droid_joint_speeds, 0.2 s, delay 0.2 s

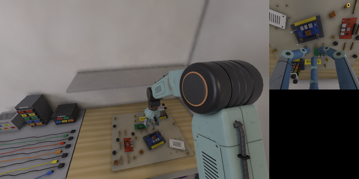R joints -2 25 105 0 45 -57, 481 16 151, 0 0 -100, 53 85 0, 24, tips 0 -20 146, 17 10 147, -18 10 147. Torso joints 313. Base. Camera 56 196 734, 81 -14 -56, -17 -99 0

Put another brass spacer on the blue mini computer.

[0.16, 0.52, -0.55, 0.02, 0.01, -0.05, 0.83, 0.000, 0.000, 0.000, 0.000, 0.000, 0.000, 0.000, 0.000, 0.000, 0.000, 0.000, 0.000, 0.00]
